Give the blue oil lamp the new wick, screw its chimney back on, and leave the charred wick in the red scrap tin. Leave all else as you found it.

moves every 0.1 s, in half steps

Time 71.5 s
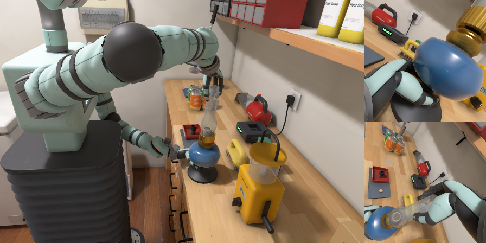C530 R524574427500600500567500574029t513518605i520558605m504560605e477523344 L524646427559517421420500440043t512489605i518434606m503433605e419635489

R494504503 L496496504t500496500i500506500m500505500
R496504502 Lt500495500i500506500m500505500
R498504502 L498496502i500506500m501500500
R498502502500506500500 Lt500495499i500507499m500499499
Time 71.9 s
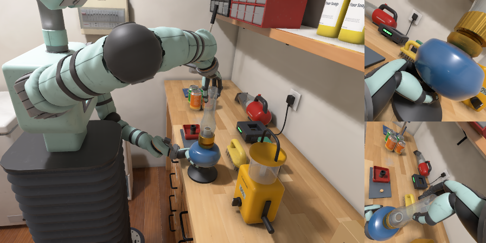C530 R524576428500600500567499574029t513518605i520558605m504560605e477523344 L524646428559517421420500440034t513485605i518440606m503436606e419635490

R498500498500518500500t499518495 Li500504499m500503499
R500500498498534500500 Lt501491498i499507498m500505499
R500500498498552500500 Lt501487497i499510497m500506499
R500500498500568500500
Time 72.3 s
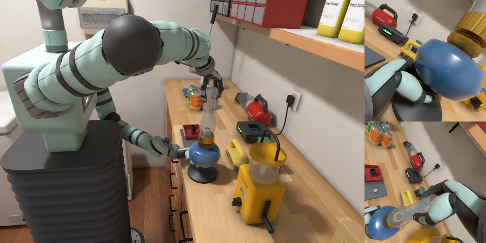C530 R523576428500600500583500556029t512518604i520558605m504560605e477519347 L524646428559517421420500440031t513483604i517441605m503437605e419635490

R498500498500584500500 Li500509498
R498500498500592500500 Lt501486497i500510498m500505499
R500500498498594500500 Lt501488498i500509498m500504499
R498500498498594500500 Lt501486497
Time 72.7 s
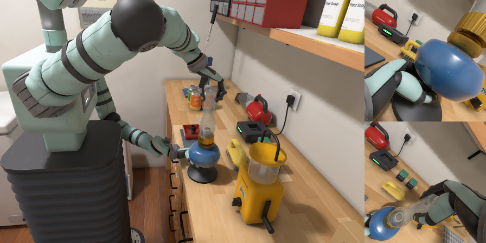C530 R524576427500600500600500493029t512518604i520558605m504560605e477512360 L524646428559517421420500440031t512483604i518442605m503438605e419635489

R496500498498594500500 Lt502483496i500510497m500505499
R496500498498594500500 Lt502482496i500512497
R496500498498596500500
R494500497498596500500 Li499511497
